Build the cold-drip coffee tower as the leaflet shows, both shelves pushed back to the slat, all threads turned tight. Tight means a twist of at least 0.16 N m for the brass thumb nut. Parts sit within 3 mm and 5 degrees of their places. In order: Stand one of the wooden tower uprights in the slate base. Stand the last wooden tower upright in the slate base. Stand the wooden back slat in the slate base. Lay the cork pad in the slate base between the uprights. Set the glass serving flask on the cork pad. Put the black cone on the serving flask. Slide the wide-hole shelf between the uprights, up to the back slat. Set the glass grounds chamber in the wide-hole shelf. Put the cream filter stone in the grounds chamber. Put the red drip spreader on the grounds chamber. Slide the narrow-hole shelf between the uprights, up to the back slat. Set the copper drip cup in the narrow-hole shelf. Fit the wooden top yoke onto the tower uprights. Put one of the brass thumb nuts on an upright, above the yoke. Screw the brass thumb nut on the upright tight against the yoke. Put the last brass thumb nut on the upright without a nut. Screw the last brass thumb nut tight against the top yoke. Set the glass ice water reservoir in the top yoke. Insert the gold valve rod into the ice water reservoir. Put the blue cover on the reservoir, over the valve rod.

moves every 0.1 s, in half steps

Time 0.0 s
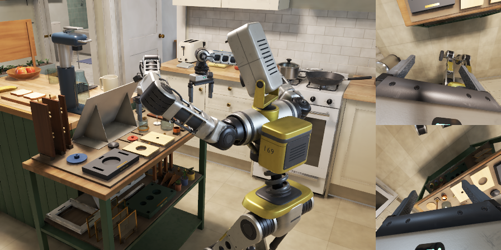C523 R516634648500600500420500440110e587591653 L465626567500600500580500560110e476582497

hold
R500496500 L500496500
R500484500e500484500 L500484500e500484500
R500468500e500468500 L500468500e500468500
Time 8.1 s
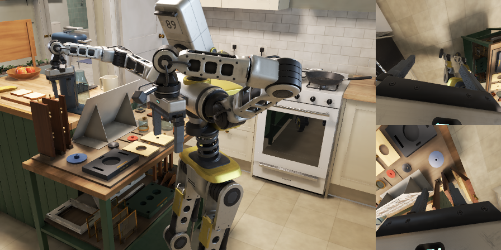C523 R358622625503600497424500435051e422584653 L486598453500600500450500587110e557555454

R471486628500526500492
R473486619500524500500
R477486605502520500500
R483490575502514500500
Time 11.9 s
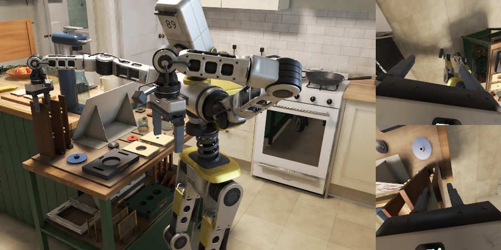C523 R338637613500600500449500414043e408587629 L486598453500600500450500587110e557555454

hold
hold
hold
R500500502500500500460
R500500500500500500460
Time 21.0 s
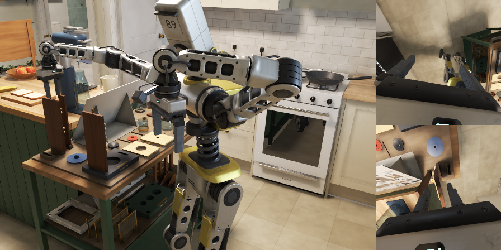C523 R346624627500600500450500413042e415583643 L486598453500600500450500587110e557555454

hold
hold
hold
hold
R500506500
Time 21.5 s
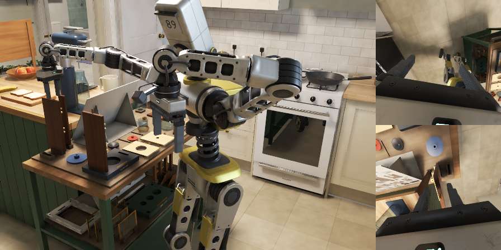C523 R346625627499600500450500413042e415583643 L486598453500600500450500587110e557555454

R500516500500502500500
R498530500
R498540500
R500544500500500498500
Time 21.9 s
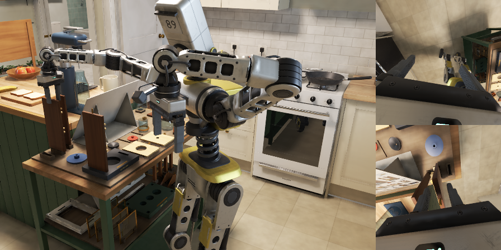C523 R346632627500600500449500414042e415585644 L486598453500600500450500587110e557555454

R502540500
R500526500
R500514500
R500506500
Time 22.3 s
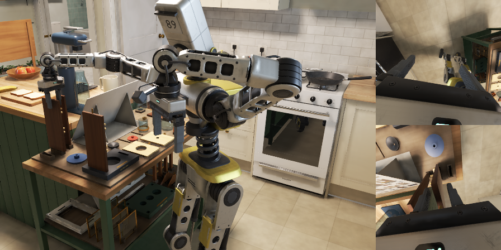C523 R346637627500600500449500414042e415587645 L486598453500600500450500587110e557555454

hold
hold
hold
R500500500500500500460
R500500500500500500460
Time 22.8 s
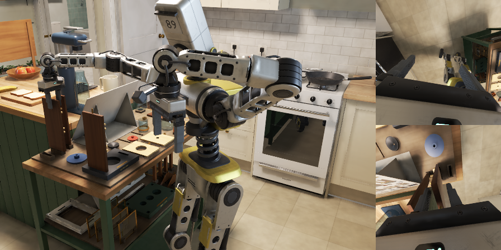C523 R346637627500600500449500414025e415587645 L486598453500600500450500587110e557555454

R500500500500500500476
hold
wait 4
R500492500
R500482500
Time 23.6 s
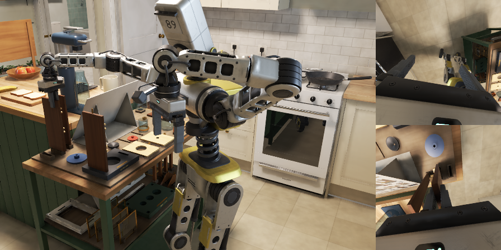C523 R346637627501600500449500414012e415587645 L486598453500600500450500587110e557555454

R500464500
R504450497500504502500
R516444485500518502500
R530446471500534500500
